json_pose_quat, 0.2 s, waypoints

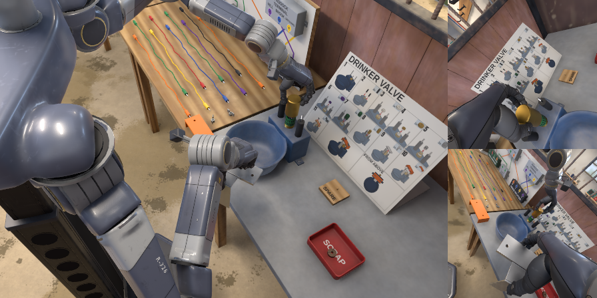R 365 -65 233, 0 0 -100, 71 71 0, 83, tips 15 -2 125, 24 96 126, 6 96 126, -10 43 56, -22 42 51. L 617 150 215, 0 1 -100, -96 27 0, 34, tips 15 -20 124, 23 -69 125, 6 -70 125, -10 -42 56, -22 -42 50. Base. Camera 215 -581 978, 15 61 -78, 97 -25 -1
{"right": {"position": [0.365, -0.065, 0.233], "rotation": [0.001, -0.383, -0.924, -0.001], "gripper": 0.083, "thumb": [0.015, -0.002, 0.125], "index": [0.024, 0.096, 0.126], "middle": [0.006, 0.096, 0.126], "ring": [-0.010, 0.043, 0.056], "little": [-0.022, 0.042, 0.051]}, "left": {"position": [0.617, 0.150, 0.215], "rotation": [0.002, -0.604, 0.797, 0.002], "gripper": 0.034, "thumb": [0.015, -0.020, 0.124], "index": [0.023, -0.069, 0.125], "middle": [0.006, -0.070, 0.125], "ring": [-0.010, -0.042, 0.056], "little": [-0.022, -0.042, 0.050]}, "base": [0.000, 0.000, 0.000]}

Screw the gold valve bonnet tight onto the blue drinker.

{"right": {"gripper": 0.068, "thumb": [0.017, 0.037, 0.123], "index": [0.023, 0.076, 0.127], "middle": [0.006, 0.077, 0.124], "ring": [-0.010, 0.044, 0.055], "little": [-0.021, 0.041, 0.051]}, "left": {"position": [0.617, 0.150, 0.209], "gripper": 0.019, "thumb": [0.016, -0.040, 0.119], "index": [0.022, -0.061, 0.123], "middle": [0.006, -0.059, 0.122]}}
